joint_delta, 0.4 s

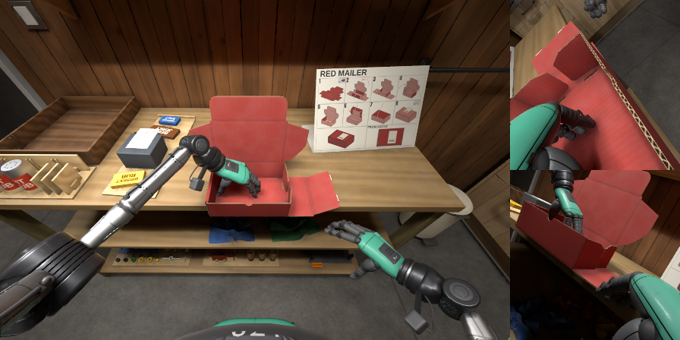R joints -40 19 18 119 94 -47 -67, 303 -227 862, 30 45 -84, 77 41 49, 96, tips 15 -20 118, 21 107 124, 4 108 124, -13 109 121, -28 107 101. L joints 37 23 -40 83 65 -76 -58, 480 54 879, 6 4 -100, -1 100 4, 96, tips 15 11 123, 21 -104 125, 4 -105 125, -13 -105 122, -28 -103 103. Torso joints 345. Base. Head 0 45. Camera 95 1 1402, 68 0 -73, 0 -100 0

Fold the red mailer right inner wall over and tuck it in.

R613436517289695445124500t500504502i500497501m500497501r500499501l500499501 L504495490488489496503500t500499500i500500500m500496500r500500500l500500500 B500500500 E499500
